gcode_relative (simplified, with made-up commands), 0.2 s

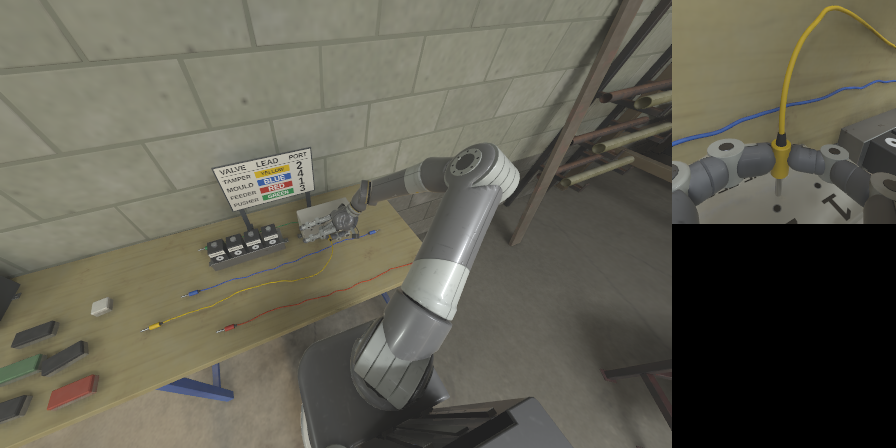R 575 -39 73, 10 54 -83, -4 84 54, 8, tips 0 -19 155, 30 126 156, 0 12 159, -30 126 156. Base. Camera 13 130 833, 62 -23 -75, -34 -94 0

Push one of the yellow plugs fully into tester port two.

G91 G1 X9.9 Y0.6 Z-0.3 A0.0 B0.0 C0.0 S0.0
